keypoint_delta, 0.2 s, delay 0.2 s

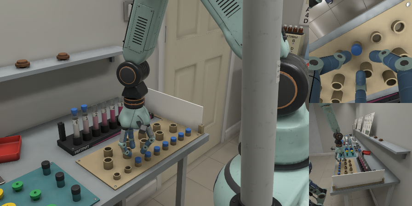R -56 488 763, 0 100 0, -98 0 19, 34, tips 0 -25 147, 22 12 147, -21 13 147. Base. Camera 546, 0 40 92, 100 -1 0

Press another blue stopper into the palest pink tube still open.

R511509493504500498495500503t500500499i500500499m500501500 B500500500
